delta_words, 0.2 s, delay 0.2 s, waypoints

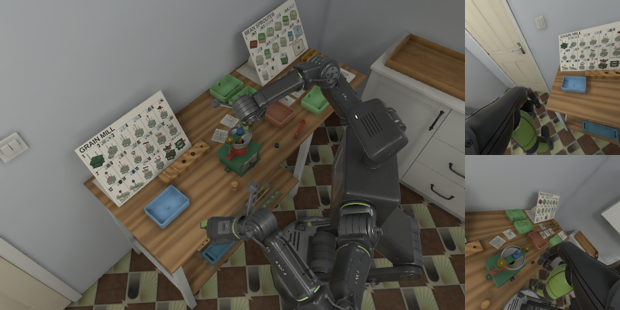R 46 939 811, 0 100 1, 30 -1 96, 33, tips 15 22 125, 24 71 126, 6 71 126, -10 40 66, -21 39 59. L -43 968 427, 2 96 26, 100 -1 -4, 23, tips 16 -21 107, 17 -73 107, 7 -43 74, -10 -40 66, -21 -39 60. Base. Camera 1287, -1 81 59, 100 1 0

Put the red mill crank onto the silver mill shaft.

R right 7 down 18 near 22 cw 16 close 1t500500499i500500500m500500500r500500500l500500500 L away 1 open 1t500501500i500500500m500499499r500500500l500500500 B500500500
